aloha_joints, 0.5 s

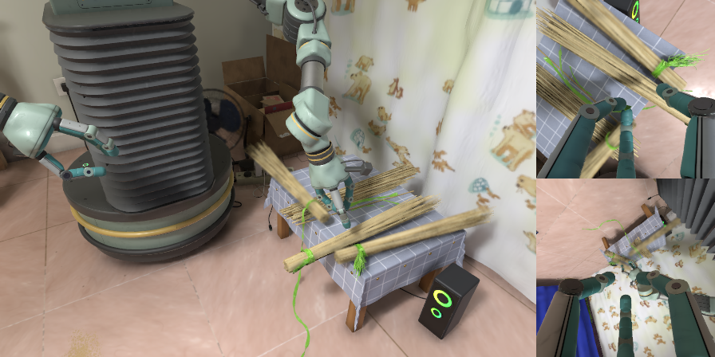R joints 39 51 -52 111 -106 63 92, 449 -120 529, 13 76 -64, -40 63 67, 36, tips 0 -26 147, 22 13 147, -22 13 147. L joints 65 30 -105 61 -142 72 2, 584 342 326, 18 33 -93, 89 -46 1, 34, tips 0 56 146, 8 -3 146, -9 -3 147. Torso joints 25. Camera 1063 -102 834, -74 38 -56, 47 88 -2
[1.142, 0.525, -1.834, 1.065, -2.484, 1.263, 0.028, 0.24, 0.000, 0.056, 0.146, 0.008, -0.003, 0.146, -0.009, -0.003, 0.147, 0.682, 0.897, -0.902, 1.942, -1.848, 1.104, 1.605, 0.25, 0.000, -0.026, 0.147, 0.022, 0.013, 0.147, -0.022, 0.013, 0.147, 0.025]

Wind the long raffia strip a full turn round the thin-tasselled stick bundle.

[1.021, 0.629, -1.597, 0.969, -2.359, 1.067, 0.263, 0.13, 0.000, 0.056, 0.146, 0.004, -0.003, 0.144, -0.003, -0.002, 0.144, 0.683, 0.897, -0.902, 1.942, -1.848, 1.104, 1.605, 0.26, 0.000, -0.026, 0.147, 0.023, 0.013, 0.147, -0.023, 0.013, 0.147, 0.025]
